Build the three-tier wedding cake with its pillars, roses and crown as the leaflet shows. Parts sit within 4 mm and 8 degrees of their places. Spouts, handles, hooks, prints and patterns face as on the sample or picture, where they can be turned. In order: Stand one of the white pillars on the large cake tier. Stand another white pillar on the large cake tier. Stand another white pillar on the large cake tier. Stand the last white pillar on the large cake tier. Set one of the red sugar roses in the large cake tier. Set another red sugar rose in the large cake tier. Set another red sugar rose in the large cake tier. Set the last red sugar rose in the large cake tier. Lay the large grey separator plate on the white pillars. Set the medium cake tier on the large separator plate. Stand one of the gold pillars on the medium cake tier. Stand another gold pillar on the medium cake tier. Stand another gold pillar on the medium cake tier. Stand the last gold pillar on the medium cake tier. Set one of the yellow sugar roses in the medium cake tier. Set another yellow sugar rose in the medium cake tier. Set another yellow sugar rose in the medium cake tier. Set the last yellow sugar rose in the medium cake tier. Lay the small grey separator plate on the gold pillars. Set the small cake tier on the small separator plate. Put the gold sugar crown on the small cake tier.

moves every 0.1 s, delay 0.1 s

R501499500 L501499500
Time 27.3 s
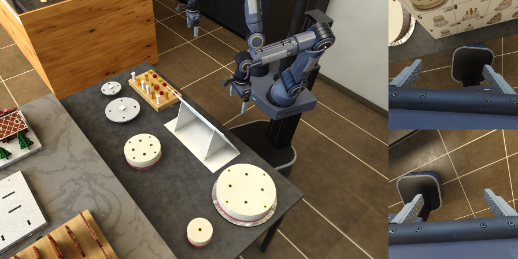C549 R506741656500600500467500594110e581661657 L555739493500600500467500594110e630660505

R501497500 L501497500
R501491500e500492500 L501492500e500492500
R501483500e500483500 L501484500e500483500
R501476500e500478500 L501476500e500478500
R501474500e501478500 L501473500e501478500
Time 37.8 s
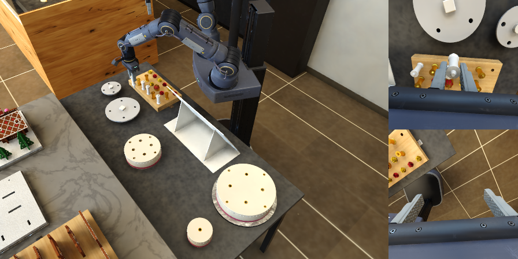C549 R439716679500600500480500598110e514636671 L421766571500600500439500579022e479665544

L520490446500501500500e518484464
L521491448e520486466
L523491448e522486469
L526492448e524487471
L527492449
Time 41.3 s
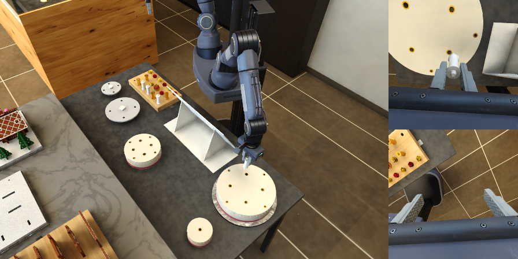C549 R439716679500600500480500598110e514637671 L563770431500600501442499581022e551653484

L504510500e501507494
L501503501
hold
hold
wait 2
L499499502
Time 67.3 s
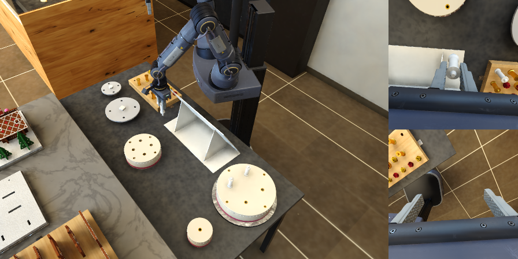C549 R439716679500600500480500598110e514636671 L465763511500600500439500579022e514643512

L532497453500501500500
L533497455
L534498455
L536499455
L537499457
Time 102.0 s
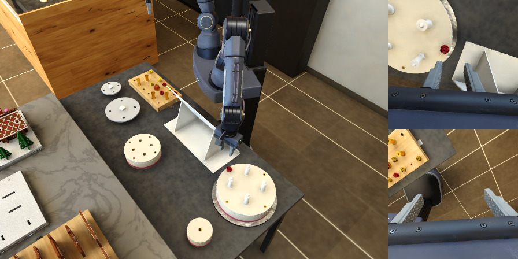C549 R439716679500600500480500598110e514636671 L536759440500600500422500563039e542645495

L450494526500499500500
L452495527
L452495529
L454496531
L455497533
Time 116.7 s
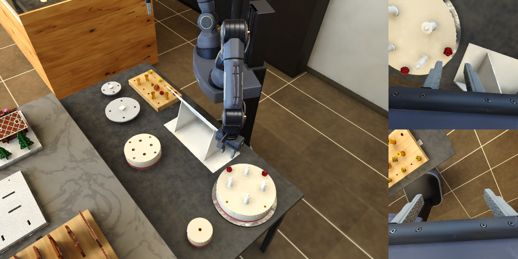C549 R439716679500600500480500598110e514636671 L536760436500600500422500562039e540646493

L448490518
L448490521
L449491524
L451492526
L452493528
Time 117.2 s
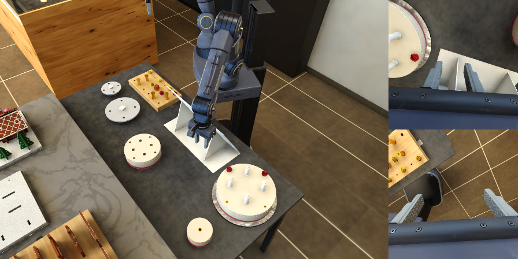C549 R439716679500600500480500598110e514636671 L508755447500600500422500562039e535643499

L453494532
L456495534500499500500
L459496537
L460496539
L464497541
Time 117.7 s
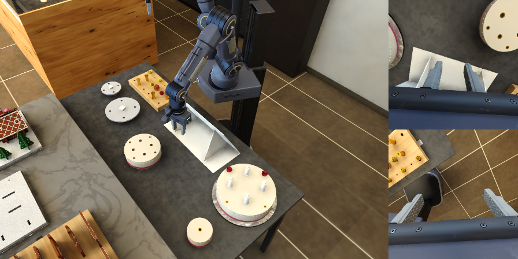C549 R439716679500600500480500598110e514636671 L484752465501600499421501562039e529642504

L465499545
L469500547
L471500548501499501500
L475502549
L478503551
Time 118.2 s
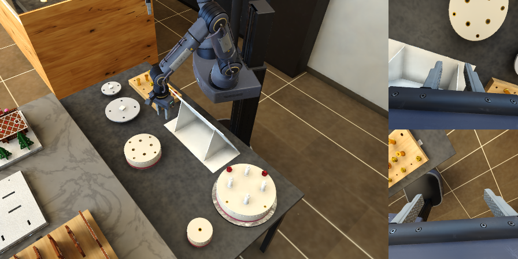C549 R439716679500600500480500598110e514636671 L466751489500600500421500561039e522641510

L482504552500500500500
L484504553
L487506554
L488507555
L491508554
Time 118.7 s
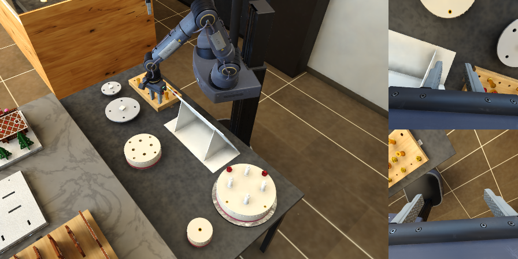C549 R439716679500600500480500598110e514636671 L457754518500600500421500561039e513641519

L494509554
L496511554
L497513554
L499514553e482508527
L501516553e482509529
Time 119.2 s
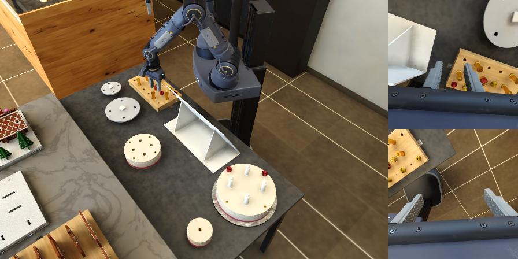C549 R439716679500600500480500598110e514636671 L454760548500600500421501561039e504642533

L502519553e482511533
L503523552e481514536
L504528546500499500500
L505534540
L504543528
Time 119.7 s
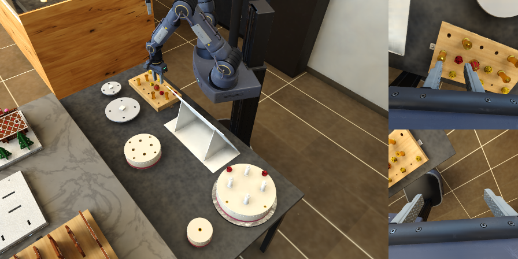C549 R439716680500600500480500598110e514636671 L456772575500600499420501560039e495649552

L502549517501500501500
L501546506
L501542501
L502532499
L501522499
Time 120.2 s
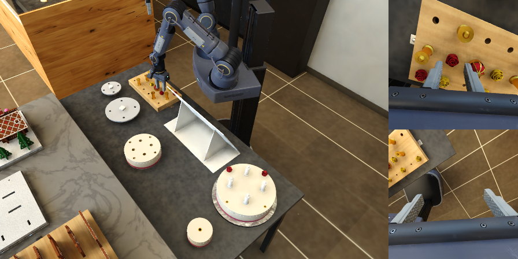C549 R439716679500600500480500598110e514636671 L457795584500600500420500560039e483665566

L501511499
hold
hold
hold
hold
hold
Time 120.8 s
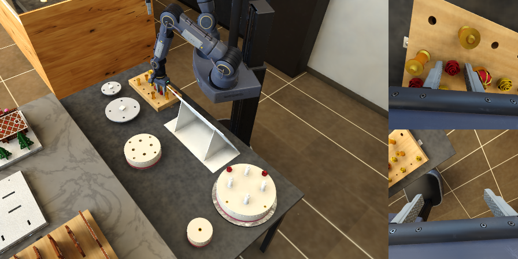C549 R439716680500600500480500598110e514636671 L457802584500600500420500560039e480670568

L501499498
hold
hold
hold
L501500499500500500481
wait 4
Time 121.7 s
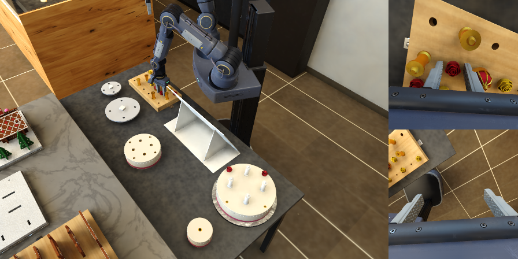C549 R439716680500600500480500598110e514636671 L457802583500600500420500560030e480670567

hold
L501495500
L502487499500500500492
L502478499
L501471499
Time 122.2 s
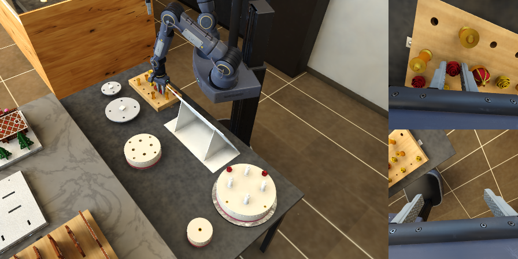C549 R439716680500600500480500598110e514636671 L457798583500600500420500560025e481668567

L501464499
L501458498
L500455489
L500454475e522471466
L500459462
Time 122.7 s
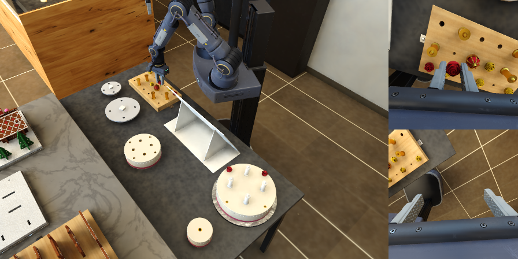C549 R439716680500600500480500598110e514636671 L457777580500600500420500560025e491654560

L500467454
L501475449
L503480446
L504484445500501500500
L505486443
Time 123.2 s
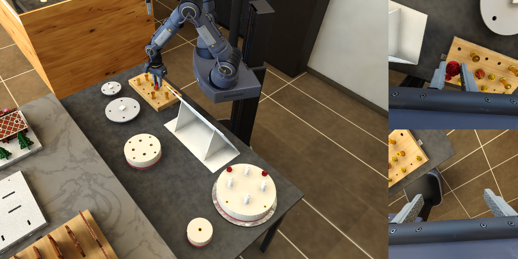C549 R439717680500600500480500598110e514636671 L456762555500600500420500560025e502644538

L506489444
L508491442
L510493443
L512494443
L513496444
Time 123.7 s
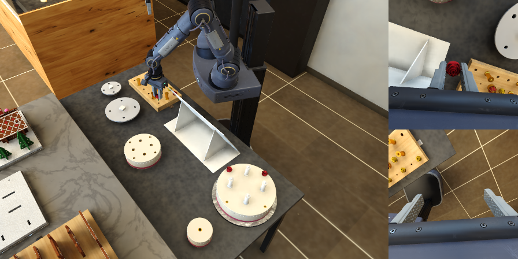C549 R439716679500600500480500598110e514636671 L459758524500600500421500561025e511641522

L514497445
L516498445
L518499445
L519500446499501500500
L521501446
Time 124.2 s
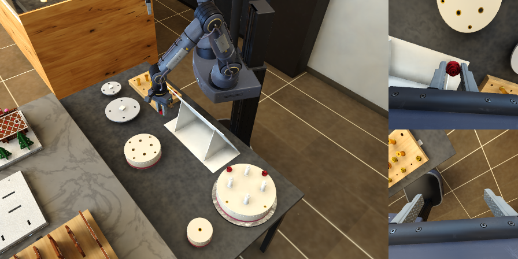C549 R439716679500600500480500598110e514636671 L466757494500600500421500561025e518642511

L523502448
L524503450
L527503449
L528504449
L530505451
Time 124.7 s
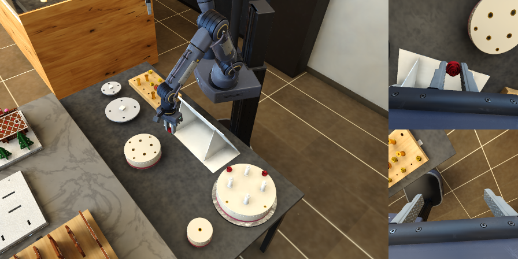C549 R439716679500600500480500598110e514636671 L478758466500600500421500562025e522645502

L531506453
L532507454
L533507454500501500500
L535508455
L537508456
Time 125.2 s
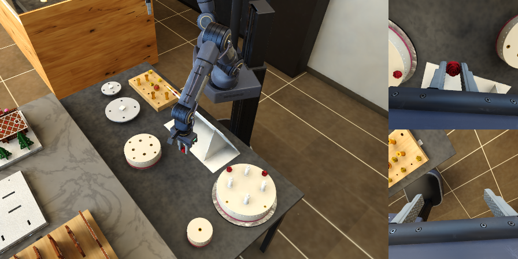C549 R439716679500600500480500598110e514636671 L494762440500600501422500562025e525651491

L538509457
L538510459
L539511460
L540512462
L542514463
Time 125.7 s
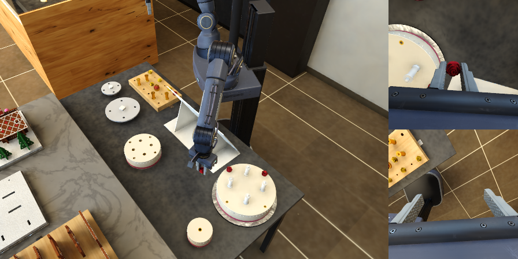C549 R439716679500600500480500598110e514636671 L513768417500600501422500562025e529662479

L541516464
L540518467
L540521469499501500500
L532521476
L520519486
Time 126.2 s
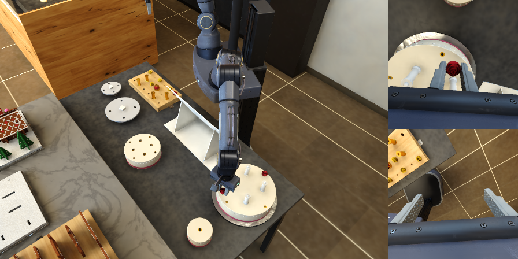C549 R439716679500600500480500598110e514636671 L534778398500600500422500563025e537678467

L509513494
hold
hold
hold
hold
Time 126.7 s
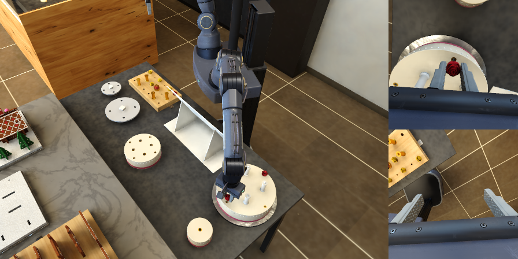C549 R439716679500600500480500598110e514636671 L538783395500600500422500563025e539686463

L501499501
hold
L501499502
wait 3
L500503501
L500509501
L500514501
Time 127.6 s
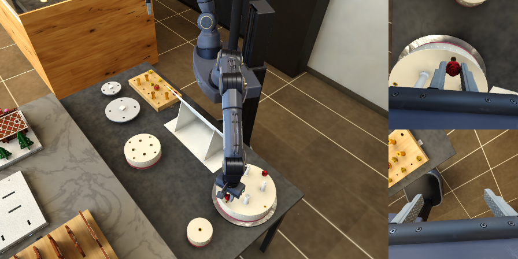C549 R439716679500600500480500598110e514636671 L538783395500600500422500563025e539686463

L501516501
L501515501
L501513502
hold
L501503502
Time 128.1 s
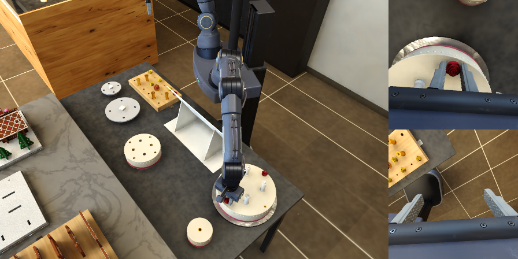C549 R439716679500600500480500598110e514636671 L537791395500600500422500563025e539690462

hold
hold
L501502502501500500511
L501501502501500500514
hold
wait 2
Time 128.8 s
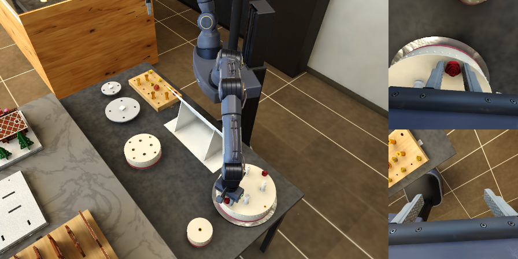C549 R439716679500600500480500598110e514636671 L537791396500600500422500563038e539691462

L500497501
L500490501
L500481501
L497471502
L492463505
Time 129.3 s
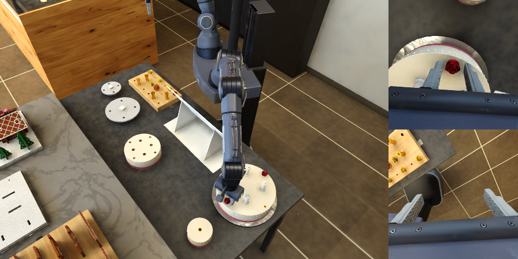C549 R439716679500600500480500598110e514636671 L537788395500600500422500563039e539688462

L478461511
L465465517
L456470521
L453475524
R501500501 L453479526500499500500
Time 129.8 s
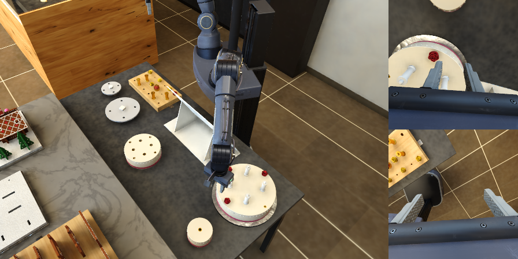C549 R439716679500600500480500598110e514636671 L523770402500600500422500563039e533673470

L452481528
L454484529
L452485531
L455486532
L455487535
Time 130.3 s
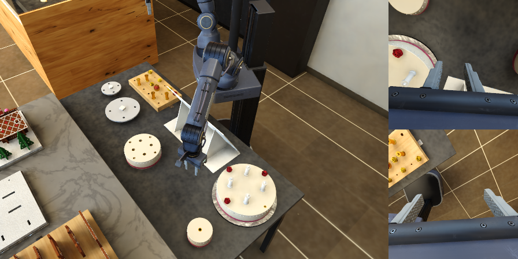C549 R439716679500600500480500598110e514636671 L498760417500600500422500562039e524662480

L457489536
L457490539
L460490541
L462491543
L464492545
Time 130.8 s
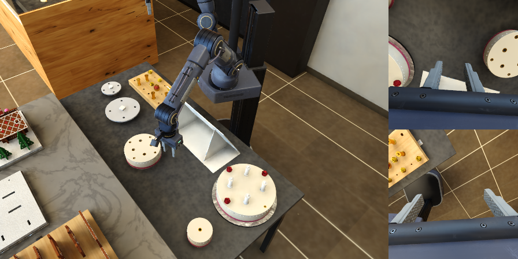C549 R439716679500600500480500598110e514636671 L475755438500600500422500562039e517655490

L466493547500499500500
L470494549
L474496550
L478497552
L481497554
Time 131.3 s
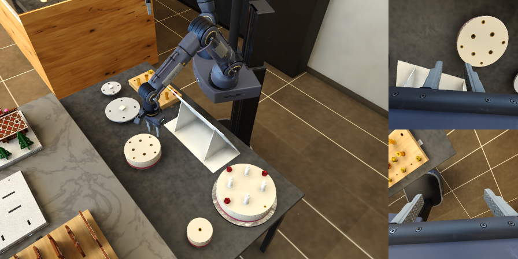C549 R439716679500600500480500598110e514636671 L458752464501600500421501561039e512650501

L484498557
L488500557
L492501558
L495502558
L499503558
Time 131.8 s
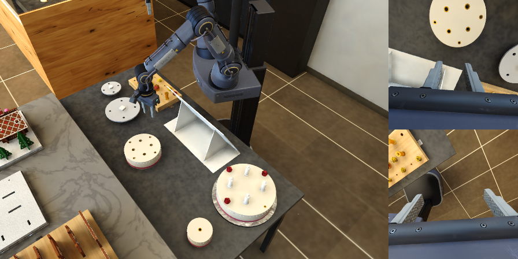C549 R439716679500600500480500598110e514636671 L451752493500600500421501561039e511645512

L503504557
L507505558501499501500
L509507557
L512508556
L514509555500500500500e495498520
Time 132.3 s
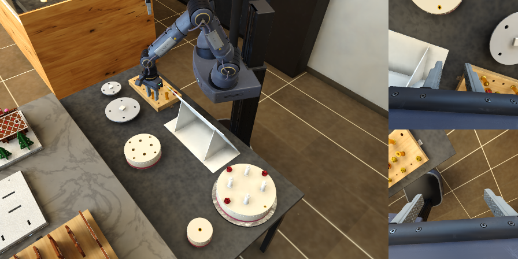C549 R439716679500600500480500598110e514636671 L453754524500600500421500561039e510641523

L516511554
L518513554
L520514553
L521516551
L522519549
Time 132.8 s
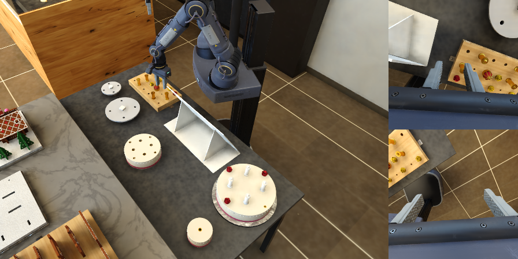C549 R439717679500600500480500598110e514636671 L462761553500600500421500561039e508640536

L523523548
L522528545
L521534539501499500500
L516542528
L510548516
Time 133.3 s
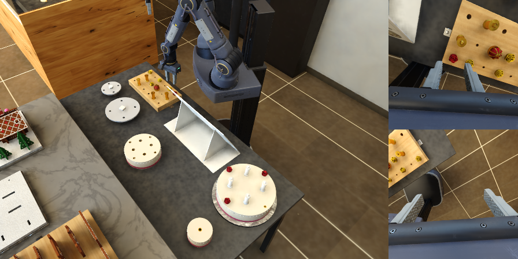C549 R439717680500600500480500598110e514636671 L474775578500600500420500560039e501645558

L505548507
L502543502
L501533499500500500500
L501522499
L501511499
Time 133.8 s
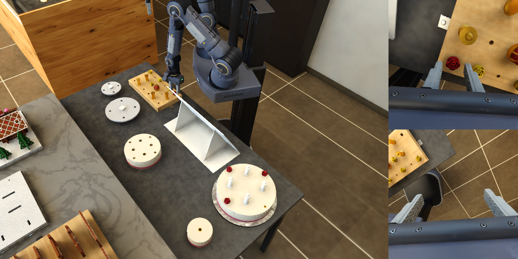C549 R439717679500600500480500598110e514636671 L477798582500600500420500560039e488663573

hold
hold
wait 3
L501499499
L501499498
hold
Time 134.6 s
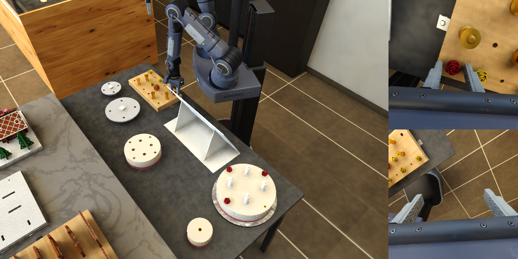C549 R439717679500600500480500598110e514636671 L477801582500600500420500560039e487665575

L501500499
hold
L501500500500500500481
hold
hold
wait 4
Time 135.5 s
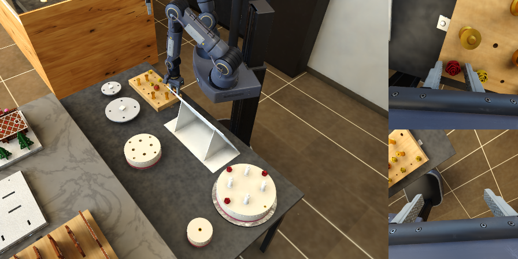C549 R439717679500600500480500598110e514636671 L477801582500600500420500560036e487665575

hold
L501499499500500500491
hold
L501498499
L501491500
L500483500
L501475500
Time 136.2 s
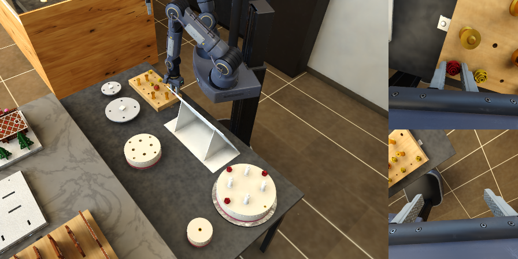C549 R439717679500600500480500598110e514636671 L477800582500600500420500560025e488664574

L501468499
L501461499e522470479
L501455499
L501449499
L501445499
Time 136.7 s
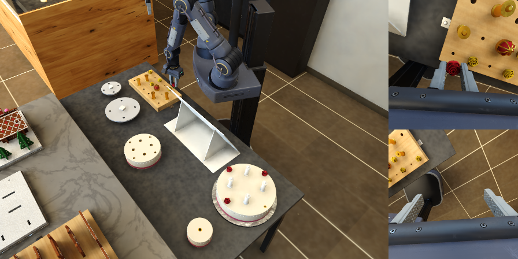C549 R439717679500600500480500598110e514636671 L477782582500600500420500560025e498649564

L501444496
L499445490
L495452477
L491461463500500500500
L489470453
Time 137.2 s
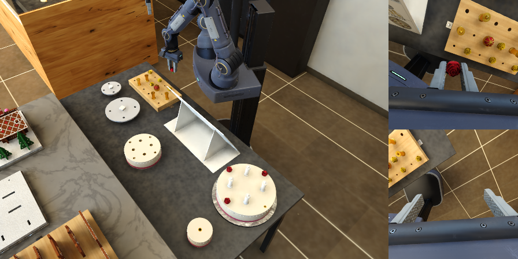C549 R439717680500600500480500598110e514636671 L476753577500600500420500560025e517636547

L489477448
L490482446
L491485445
L493489444
L494490442500501500500
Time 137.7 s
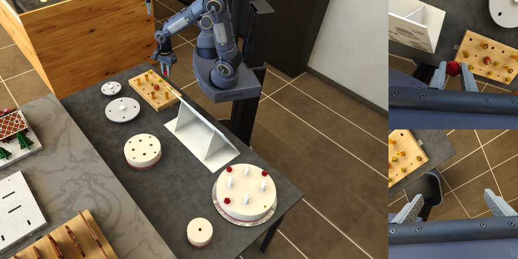C549 R439717679500600500480500598110e514636671 L469741551500600500420500560025e527634529

L496492442
L498494443
L500495442
L501496442
L504498442
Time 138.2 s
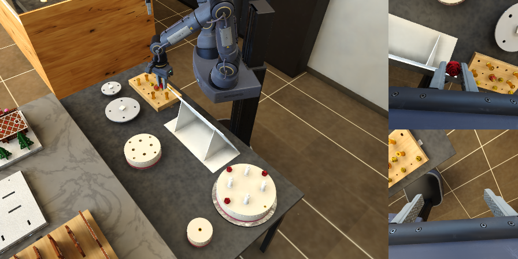C549 R439716679500600500480500598110e514636671 L466737520500600501421500561025e531635520

L507499442
L510500444
L512501443
L514502445
L517503445499501500500
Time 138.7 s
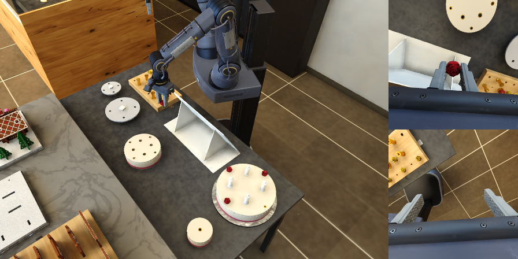C549 R439716679500600500480500598110e514636671 L468737489500600501421500561025e530637514

L521504446
L524505447
L526505450
L529506451
L532507453
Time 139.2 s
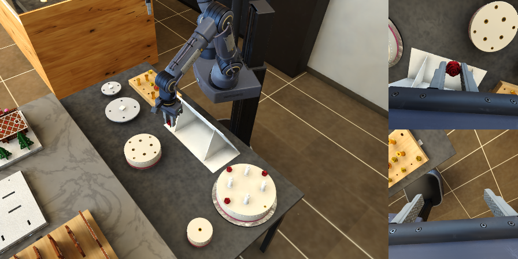C549 R439716679500600500480500598110e514636671 L479739460500600500421500562025e527641507

L535508454
L536509457
L538510458
L541510460
L543511463
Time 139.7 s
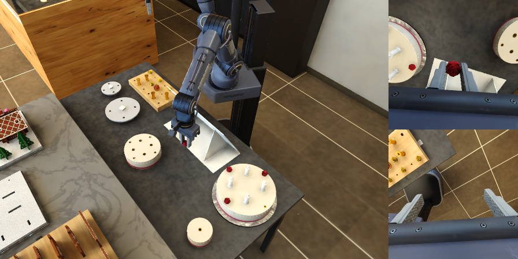C549 R439716679500600500480500598110e514636671 L496744435500600500421500562025e525647497

L545512465500501501500
L546512467
L546512469499500500500
L547513471
L549514473
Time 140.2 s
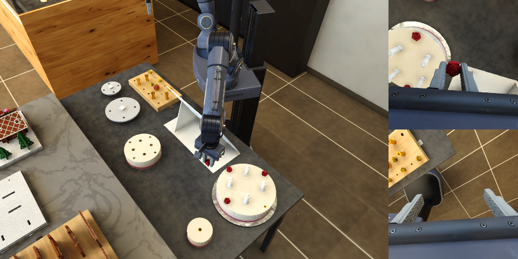C549 R439716679500600500480500598110e514636671 L519751416500600501422499562025e529656484

L551515474
L551516476
L551517478
L550518480
L549520481499501500500
